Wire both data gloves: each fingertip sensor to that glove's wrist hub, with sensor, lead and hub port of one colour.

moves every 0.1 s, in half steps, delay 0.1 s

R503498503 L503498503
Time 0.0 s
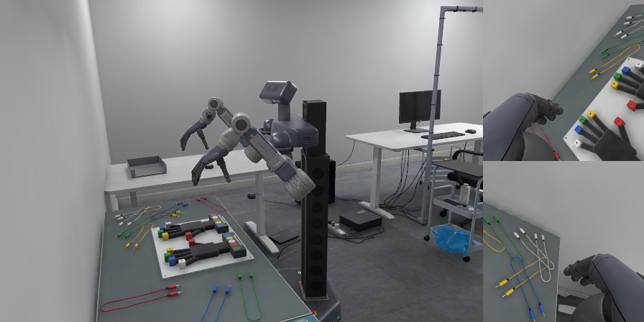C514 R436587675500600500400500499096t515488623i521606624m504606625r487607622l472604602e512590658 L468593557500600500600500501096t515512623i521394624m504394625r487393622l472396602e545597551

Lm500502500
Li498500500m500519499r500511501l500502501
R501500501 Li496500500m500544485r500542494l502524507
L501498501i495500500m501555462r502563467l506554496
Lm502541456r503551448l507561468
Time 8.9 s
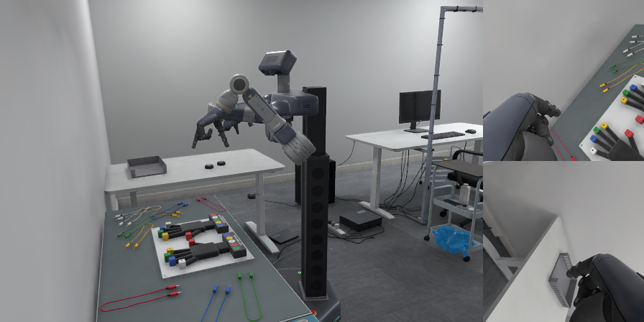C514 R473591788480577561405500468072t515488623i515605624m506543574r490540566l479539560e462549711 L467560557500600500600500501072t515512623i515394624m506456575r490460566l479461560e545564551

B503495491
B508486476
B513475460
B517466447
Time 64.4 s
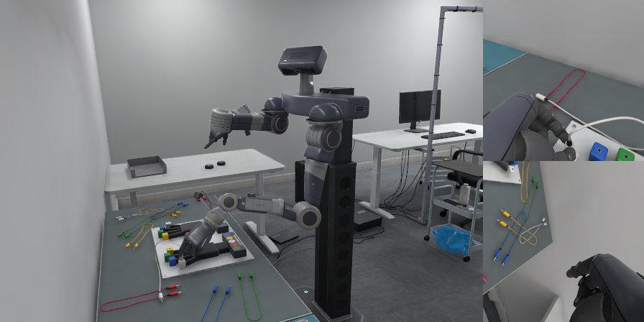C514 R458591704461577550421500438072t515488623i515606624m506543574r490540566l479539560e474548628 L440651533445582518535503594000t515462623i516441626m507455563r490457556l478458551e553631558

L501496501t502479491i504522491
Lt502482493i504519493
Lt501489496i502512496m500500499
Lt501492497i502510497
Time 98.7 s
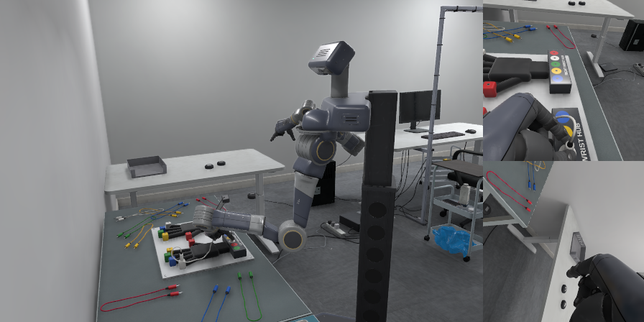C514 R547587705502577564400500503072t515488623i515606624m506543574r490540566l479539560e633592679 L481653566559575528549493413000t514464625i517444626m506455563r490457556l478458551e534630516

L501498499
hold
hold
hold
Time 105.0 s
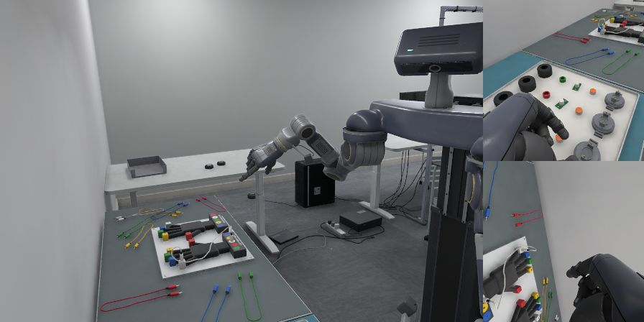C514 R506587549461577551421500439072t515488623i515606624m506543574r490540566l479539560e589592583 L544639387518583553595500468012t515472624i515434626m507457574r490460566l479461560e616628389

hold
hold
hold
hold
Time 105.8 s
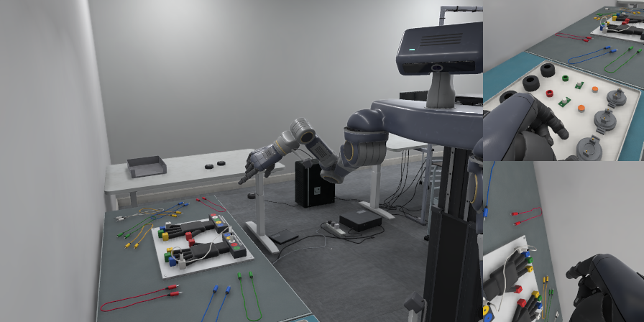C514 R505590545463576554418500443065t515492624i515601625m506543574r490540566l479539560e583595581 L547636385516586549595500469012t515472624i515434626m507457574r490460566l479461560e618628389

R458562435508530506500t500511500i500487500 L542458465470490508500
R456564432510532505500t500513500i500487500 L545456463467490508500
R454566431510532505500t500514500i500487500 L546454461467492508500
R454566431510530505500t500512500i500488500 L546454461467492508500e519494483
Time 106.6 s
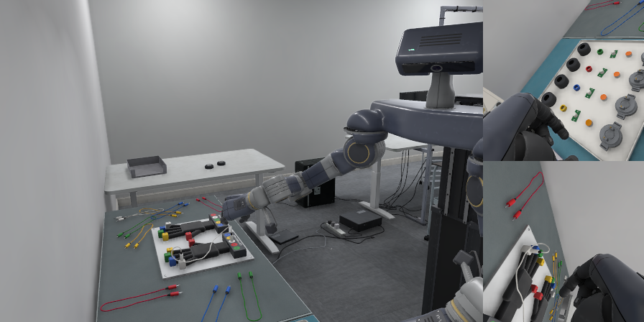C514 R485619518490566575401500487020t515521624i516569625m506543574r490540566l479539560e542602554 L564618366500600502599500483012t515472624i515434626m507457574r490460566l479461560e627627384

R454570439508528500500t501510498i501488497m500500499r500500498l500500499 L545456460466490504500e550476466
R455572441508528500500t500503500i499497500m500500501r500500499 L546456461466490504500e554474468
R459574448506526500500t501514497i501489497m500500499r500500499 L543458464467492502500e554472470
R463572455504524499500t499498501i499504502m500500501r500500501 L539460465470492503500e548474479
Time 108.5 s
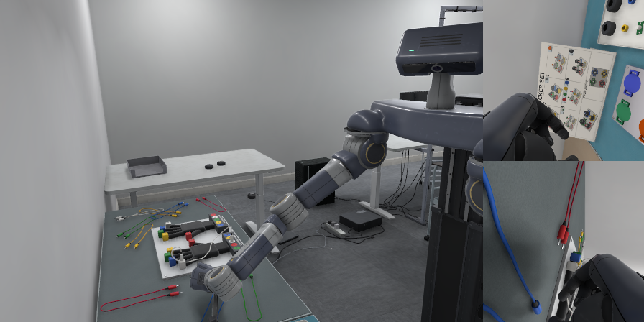C514 R468659496525556579405500531011t515528624i515565625m506543575r490540566l479539560e531602502 L589591340502577436600500503012t515472624i515434626m507457574r490460566l479461560e649617373

hold
hold
hold
R504510507499496501500
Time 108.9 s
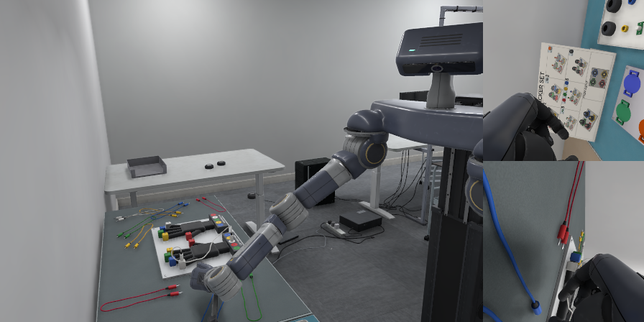C514 R468659496525556579405500531011t515528624i515565625m506543575r490540566l479539560e531602502 L589590341502577436600500503012t515472624i515434626m507457574r490460566l479461560e648617373

R506520513500490503500
R508526515500490503500
R506526513500494503500
R505524509500496503500
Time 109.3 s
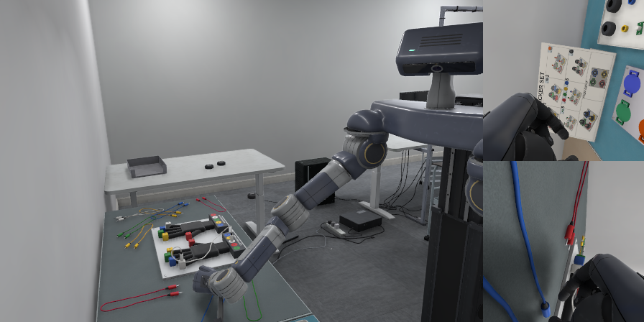C514 R469663498520556580403498525011t515528624i515565625m506543575r490540566l479539560e532606506 L589590341502577436600500503012t515472624i515434626m507457574r490460566l479461560e648617373

R503518503
R501514501
R501510501
hold
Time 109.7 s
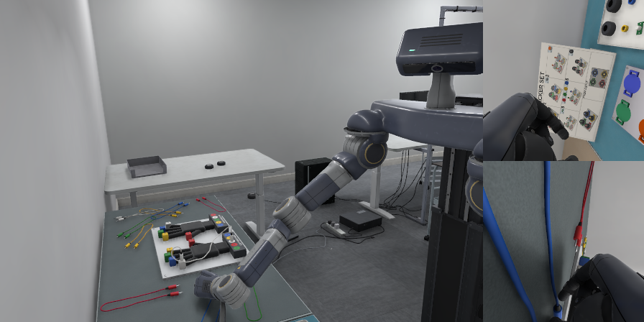C514 R469667499518556581403497524011t514528624i515565625m506543575r490540566l479539560e533607505 L589590341502577436600500503012t515472624i515434626m507457574r490460566l479461560e648616373

R503504503499500499500
Rt503500501
hold
Rt503504500i501496500
R504508504t502506500i501495500
R505512506
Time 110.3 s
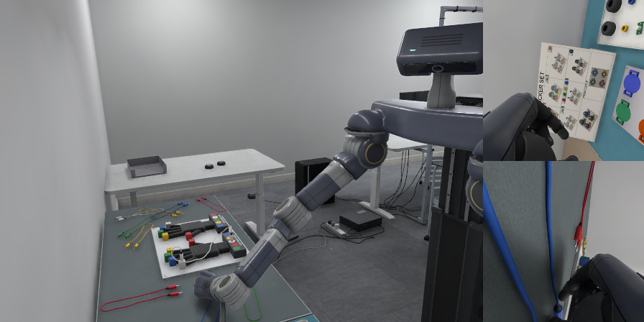C514 R469667498518556581403497524010t513529625i515565626m506543574r490540566l479539560e533607505 L589591340502577436600500503012t515472624i515434626m507457574r490460566l479461560e648617373

Rt502506500i501493500
Rt502506500
R505512506t502506500i501491499
Rt502506500i502489499
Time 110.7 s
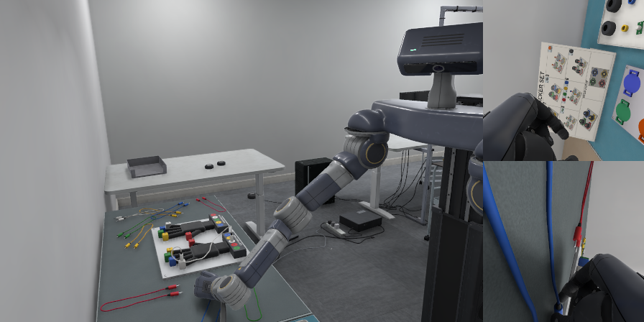C514 R469667498517556581403496523005t513534625i515564627m506543574r490540566l479539560e533607505 L590591340502577436600500503012t515472624i515434626m507457574r490460566l479461560e648616373

Rt502507500
Rt502507499i502488498
Rt502507497i502487496m500500499r500500499l500500499
Rt503512495i503481493m500500497r500500497l500500497
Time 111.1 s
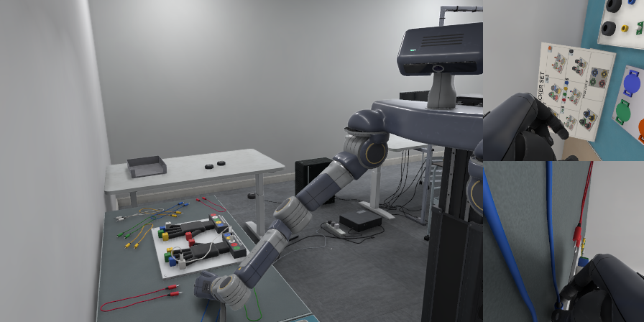C514 R469667498517556581403496523000t513538626i515561628m506543574r490540566l479539560e533607505 L589591340502577436600500503012t515472624i515434626m507457574r490460566l479461560e648617373

Rt503517493i504477491
Rt502515494m500500497r500500497l501500497
Rm500500497r500500497l501501497
R508510506t502514495m500500497r500500497
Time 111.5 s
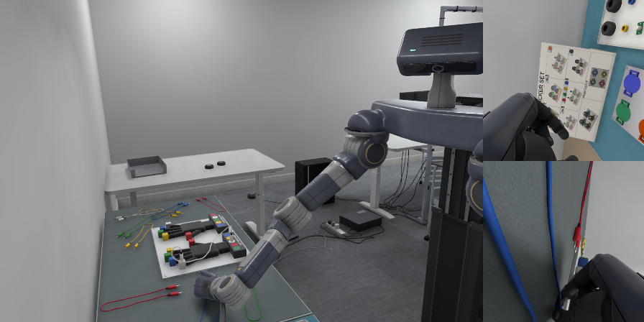C514 R469667498517556581403496523000t514540624i515561627m506543571r490540563l479539556e533607505 L589591340502577436600500503012t515472624i515434626m507457574r490460566l479461560e648616373

R508498506m500500497r500500497l500500498
R507480507495502497500m500500497r500500497l500500498
R498452513490502501500e486490545 L503498503
R489430518484504503500t502512496i503484495m500500497r500501497l500501498
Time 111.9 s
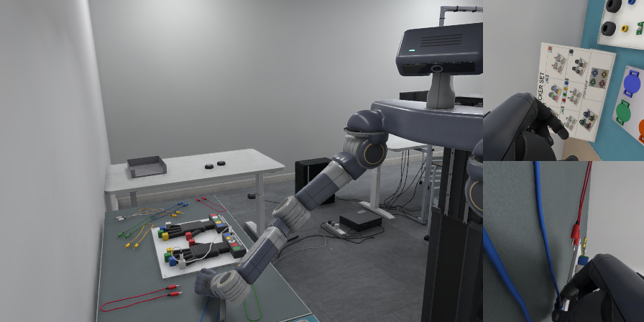C514 R469664499518558580403498524000t514538624i515559627m506544567r490540559l479540554e533607508 L589591341502577436600500503012t515472624i515434626m507457574r490460566l479461560e648617373

R480426526474506504500t502510497i502486496m500500497l500501498
R473428532467506505500t502512496i503484495
R470436538465506509500t502515495i503483494m500501498r500501499l500501499
R470446538465506509500t502517494i503481493m500501498
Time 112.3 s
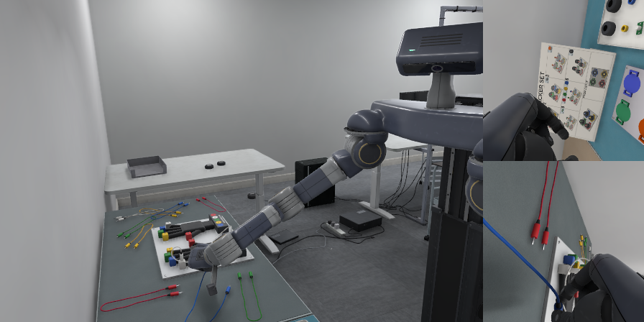C514 R465651503518571568404499527000t514537625i516559627m506544565r490541557l478541552e531604522 L589590341502577436600500503012t515472624i515434626m507457574r490460566l479461560e649617373

R470452538465506509500t502515495i502483494r499502499
R468458539465506512500t502510497i501489496
R468466539465506512500t502509498
R468470539467506511500t502510497i502489497m500500501r500500501e508492539
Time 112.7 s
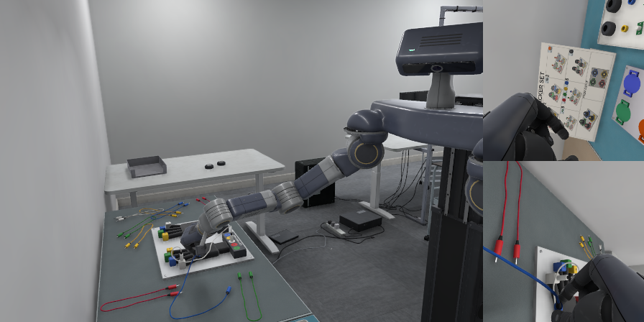C514 R457640512513590542406499533000t514537625i516559627m506545563r490542556l478542551e532603533 L589590341502577436600500503012t515472624i515434626m507457574r490460566l479461560e649617373

R468472539467508511500l500500501
R468476542465508512500i502490497
R468482542465506515500
R469486541467506514500
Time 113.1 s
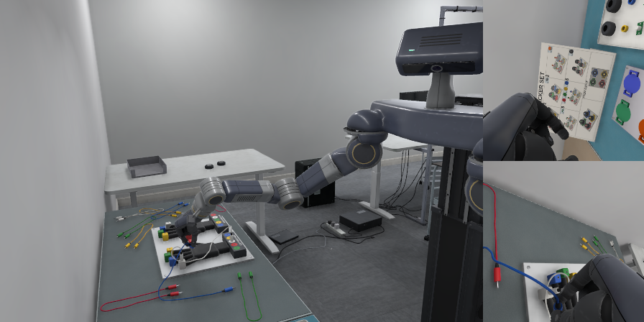C514 R449634520507598517408500538000t514537625i516559627m506545564r490542557l478542552e535602541 L589590341502577436600500503012t515472624i515434626m507457574r490460566l479461560e649617373

R470488538467506514500
R468492539465506515500
R469496541468508515500
R471500539468508515500
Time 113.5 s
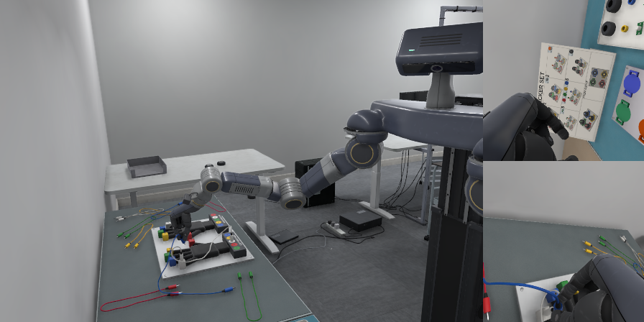C514 R441632527496600491409500542000t514537625i516559627m506545564r490542557l478542552e538604545 L589590341502577436600500503012t515472624i515434626m507457574r490460566l479461560e649617373

R472504538467506517500
R472508538468506518500
R473516535468508518500
R476526533469508517500
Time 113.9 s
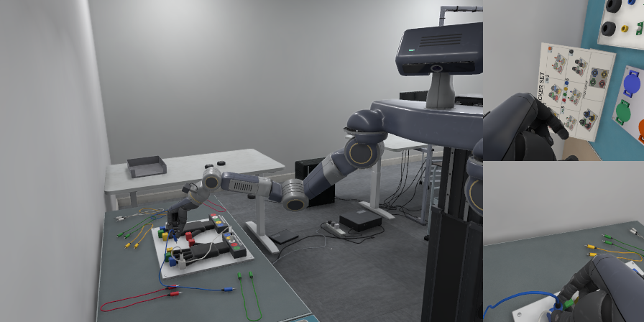C514 R433634535483593467412500547000t514537625i516559627m506545564r490542557l478542552e541606547 L589590341502577436600500503012t515472624i515434626m507457574r490460566l479461560e648617373

R480542529474506516500t502512496i501488496e513512502
R485554522479504513500t502514495i501486495
R492554512488504508500t502515495i502484495m500500499r500501499l501500499
R500544503t503517494i503483494
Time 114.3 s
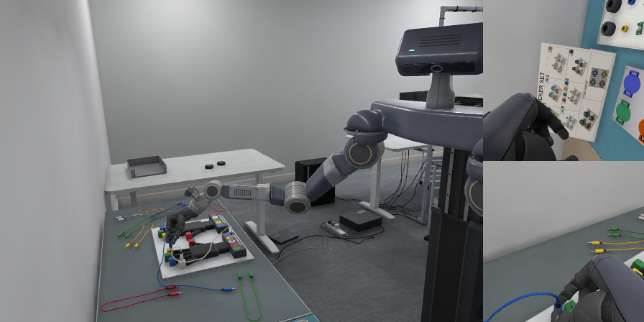C514 R429644540473583452414501551000t514537625i516559627m506545564r490542557l478542552e544609547 L589590341502577436600500503012t515472624i515434626m507457574r490460566l479461560e648617373

R504524499t502515495i502484495
Rt502510497i502489497
hold
Rm500500501r500500501l500500501
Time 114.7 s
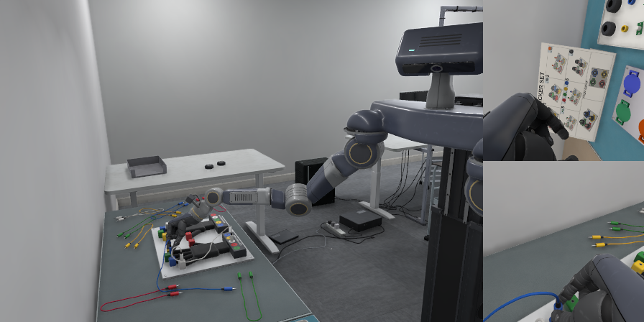C514 R429648540472583451414500551000t514537625i516559627m506545563r490543556l478542551e544610545 L589590341502577436600500503012t515472624i515434626m507457574r490460566l479461560e648617373

Rt501510497
R500498500
R501498499
R503498500501500501500
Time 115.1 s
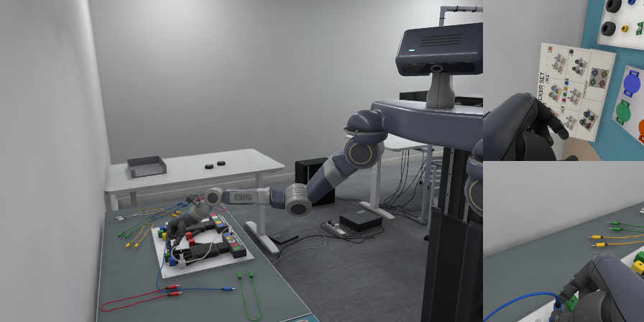C514 R428648540472583452414500551000t514537625i516559627m506545564r490543557l478542552e544610545 L589590341502577436600500503012t515472624i515434626m507457574r490460566l479461560e648617373

hold
R504498499503500500500
hold
R503500500
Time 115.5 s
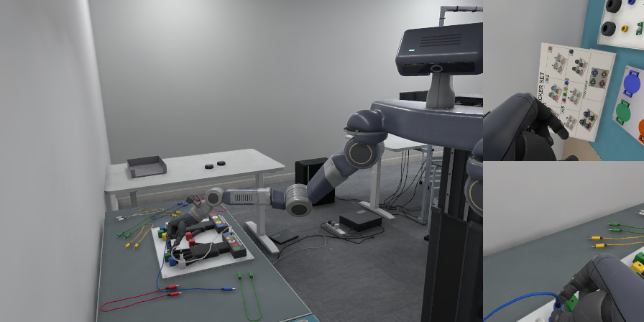C514 R429648540471583453414499551000t514537625i516559627m506545564r490543557l478542552e545611545 L589590341502577436600500503012t515472624i515434626m507457574r490460566l479461560e648617373

hold
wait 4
R501496499
hold
hold
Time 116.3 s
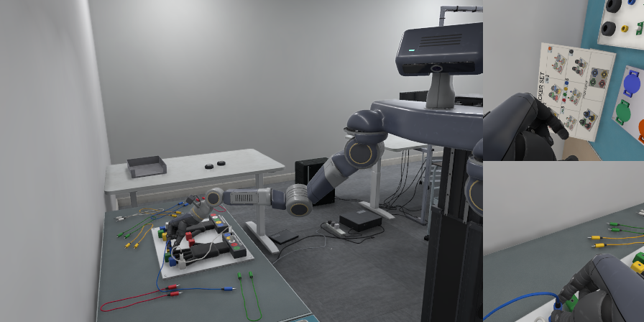C514 R429648540471583453414499551000t514537625i516559627m506545564r490543557l478542552e545611545 L589590341502577436600500503012t515472624i515434626m507457574r490460566l479461560e648617373

hold
R503502500t502513495i502486495
R503506500501500499500t502514495i502485495r500500499
R503510500m500500499l500500499
R503512500
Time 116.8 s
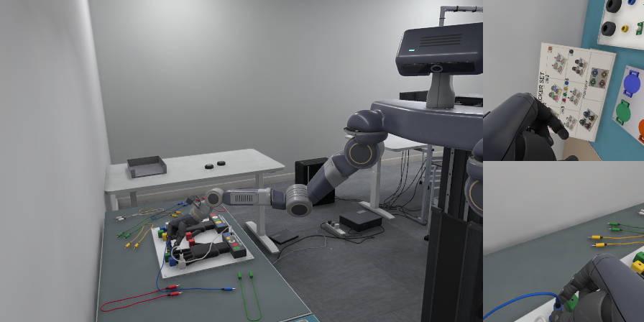C514 R429649540472584453414500551000t514537625i516558627m506545564r490543557l478542552e545611545 L589590341502577436600500503012t515472624i515434626m507457574r490460566l479461560e648617373

R503514500
R503514500500500497500
Rt502517494i503484494
Rt502519493i503481493
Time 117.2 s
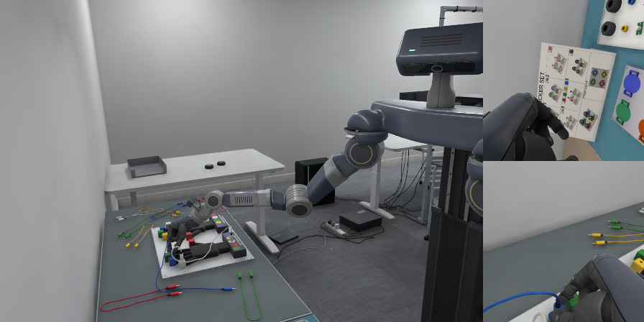C514 R429651540472584454414500551000t515537625i516558627m506545563r490543556l478542551e545611545 L589590341502577436600500503012t515472624i515434626m507457574r490460566l479461560e648617373

R503500500500500500500t502521492i503479492
R501494499t502524491i504477491
R501494499t503526489i505475489
Rt503518494i504481493r500501499
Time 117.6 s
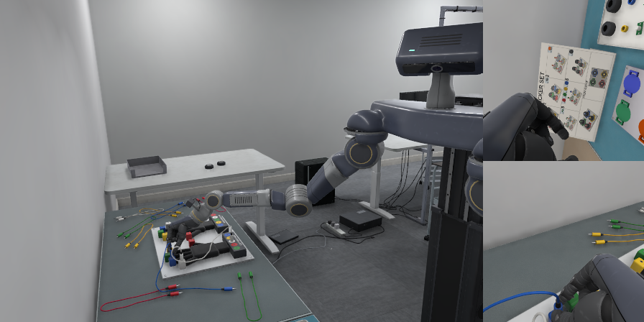C514 R429651540472584454414500551000t514538624i515558627m506545563r490543556l478542551e544611545 L589590341502577436600500503012t515472624i515434626m507457574r490460566l479461560e648617373

Rt502513496i502485495
hold
hold
Rt503514495
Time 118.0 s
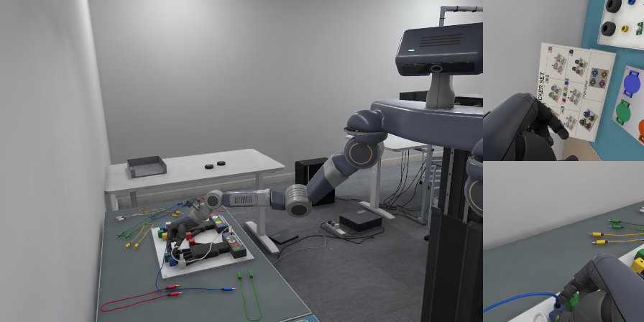C514 R429651539473584454414500551000t514537625i516558627m506545563r490544556l478542551e544611545 L589590341502577436600500503012t515472624i515434626m507457574r490460566l479461560e648617373

Rt502510497i502491497
R501498499t500502499i500498499
Rt500499500i500501500
R501498499t500497500i500502500
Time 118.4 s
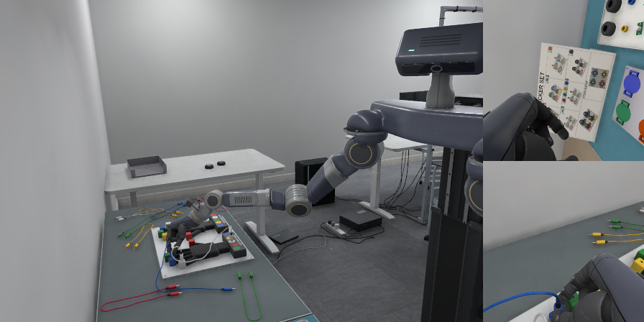C514 R429651539472584454414500551000t514537625i516559627m506545563r490544556l478542551e544611545 L589590341502577436600500503012t515472624i515434626m507457574r490460566l479461560e649617373

R501496499t500497500i500503500
R500492500t500495500i499505500m500500501r500499501l500500501
R500488500t501496500i499503499m500498504r500498504l501498504
R500488500i500501499m500499504r500498506l500499503
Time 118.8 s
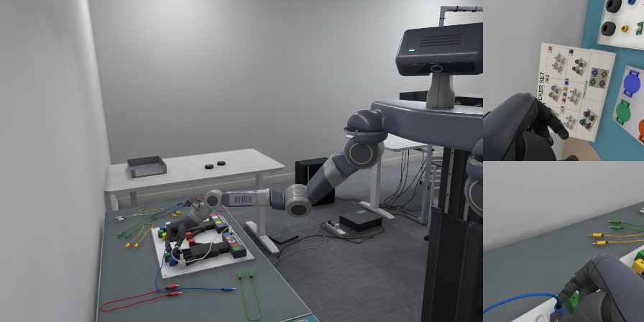C514 R429650539472584454414500551006t513533625i515563627m506545563r490543556l478542551e544610545 L589590341502577436600500503012t515472624i515434626m507457574r490460566l479461560e649617373

R500492500t501500500i500499499m500499507r500499503l501498505
Ri500499500r500497504l500500503
R501500499t501501500m500501504r500498504l500500503
Ri500499500m500500502l500500502
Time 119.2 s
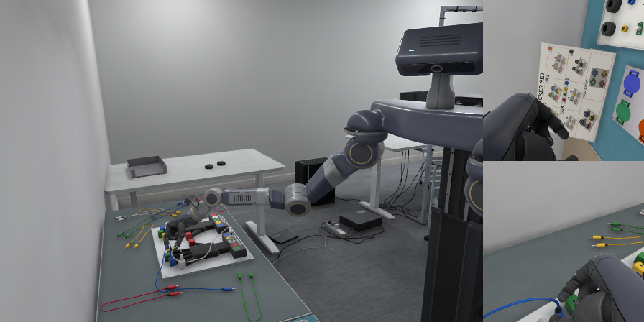C514 R428649539472584454414500551007t514531625i515563626m507543570r490541561l478540556e544610545 L589590341502577436600500503012t515472624i515434626m507457574r490460566l479461560e648617373

R503500500m500500502
Rm500500502r500501502l501499502
Rm500500502
Rt500506500i501494500
hold
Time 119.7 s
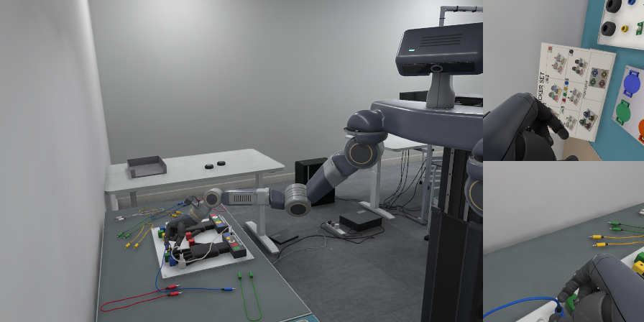C514 R428649539472584454414500551007t515531625i515563626m507544573r490540566l479539559e544610545 L589590341502577436600500503012t515472624i515434626m507457574r490460566l479461560e648617373

Rt500506500i501493500
Rt500506500i501493500
Rt500503499i500496499
Rt501509497i501492497m500500499r500500499l500500499
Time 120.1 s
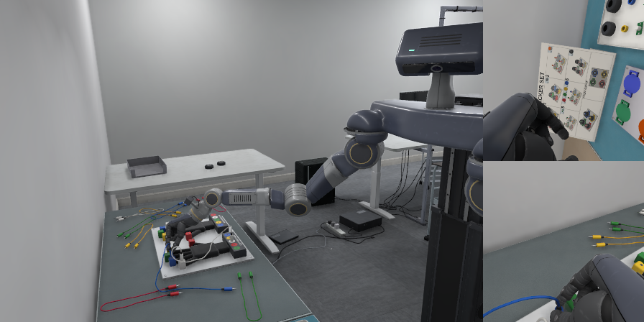C514 R428649539472584454414500551000t515537625i516557627m507543574r490540566l479539560e544610545 L589590341502577436600500503012t515472624i515434626m507457574r490460566l479461560e648617373

Rt501509496i501492496m500500497r500500497l500500498
Rt501513496i502488496l500500497
Rt501514496i502487496m500500497r500500497
Rm500500497r500500497l501501497
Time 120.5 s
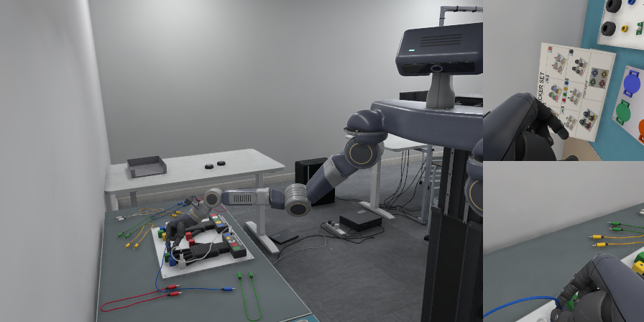C514 R428649539472584454414500551000t515538624i516556626m507543572r490540564l479539558e544610545 L589590341502577436600500503012t515472624i515434626m507457574r490460566l479461560e648617373

R503500500t501513496m500500497r500500497
R501506501m500500497r500500497l501501498
R501512501m500500497r500500497l500500498
R504518502499500499500t501514495i503485495m500500497l500500498
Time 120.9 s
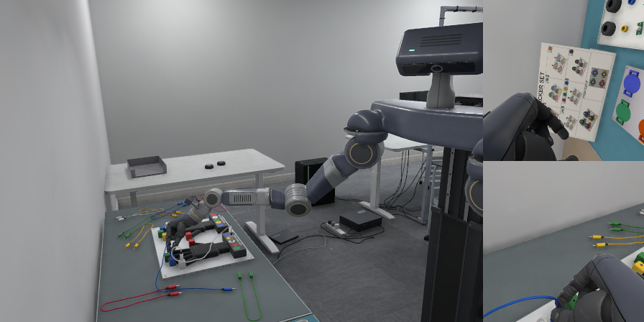C514 R428649539472584454414500551000t515539625i516555626m507544568r491540561l479540555e544610545 L589590341502577436600500503012t515472624i515434626m507457574r490460566l479461560e648617373

R507524502499500496500t501517494i503483494m500500497r499501498l500500498
R507528502t500519493i503481492l500501498
R506530500500498494500t500521492i503479491m500501498r500501499
R504526499t502523491i504478490r500501499
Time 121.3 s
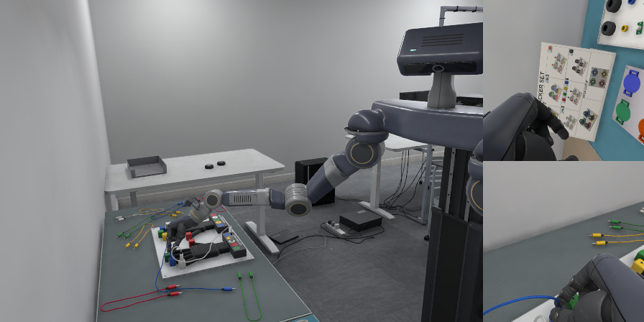C514 R429651540472584453414500551000t516539625i517555626m507544564r490541558l479540552e544610544 L590590341502577436600500503012t515472624i515434626m507457574r490460566l479461560e648617373

Rt502524490i505477490l500501499
Rt502525489i505476489r500501499
Rr500501499
Rr500501499
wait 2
R504516499500500497500
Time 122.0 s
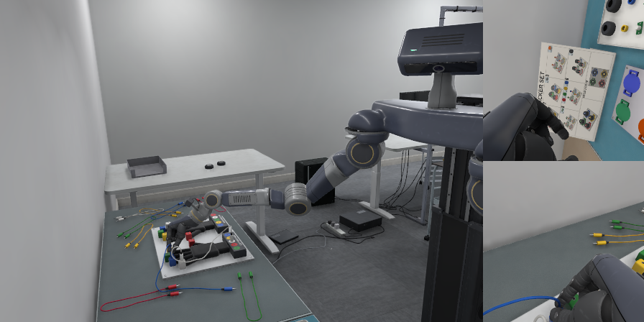C514 R428651539473584453414500551000t516539625i516554626m507545563r490542556l478542551e543610544 L590591341502577436600500503012t515472624i515434626m507457574r490460566l479461560e648617373

R503506500500500500500
R501498499
R501494499
hold
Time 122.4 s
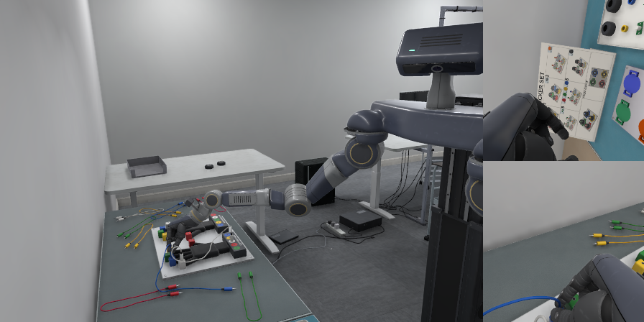C514 R428651539473584453414500551000t516539625i516554626m507545563r490542556l478542551e544610544 L589590341502577436600500503012t515472624i515434626m507457574r490460566l479461560e648617373

R501494501
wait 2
Rt502518493i503483493m500501499r499501500
Rt501513496i502488496
R501492501
hold
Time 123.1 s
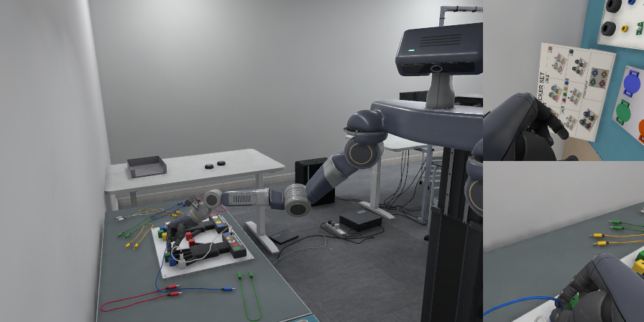C514 R428650539473584453414500550000t514538625i516554626m507546562r490543556l478542551e544610544 L589590341502577436600500503012t515472624i515434626m507457574r490460566l479461560e649617373

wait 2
Rt501508497i501493497m500499503r500499502l500499501
Rt501498499i500503499r500499503l501498505
Rt501491499i499510499m500499510r500498508l500499506
Rt502491500i499512500m500499505r500499505l501498507
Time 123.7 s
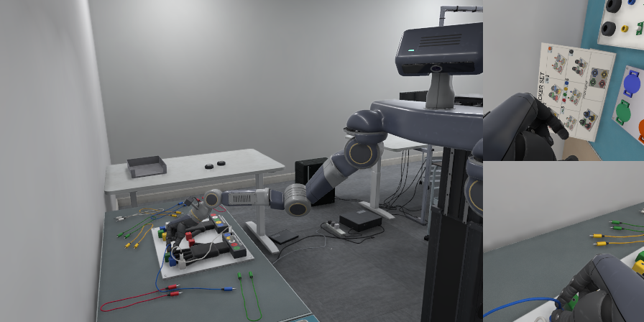C514 R428650539473584453414500550000t514537625i516554626m507545565r490542558l478541552e544610545 L589590341502577436600500503012t515472624i515434626m507457574r490460566l479461560e649617373

Rt501492500
Rt500497500i499504500m499500502r500500502
hold
R503498500r500500502
